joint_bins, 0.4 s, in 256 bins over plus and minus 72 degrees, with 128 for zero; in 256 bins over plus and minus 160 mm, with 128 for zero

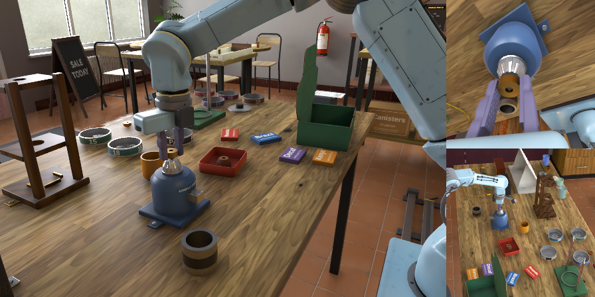R joints 13 33 35 90 -40 74 -157, 584 95 136, 0 1 -100, -29 -96 -1, 25. Torso joints 410. Camera 181 581 401, 48 -79 -39, -86 -51 -1

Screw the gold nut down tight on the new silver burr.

126 127 124 129 131 127 145 62 128
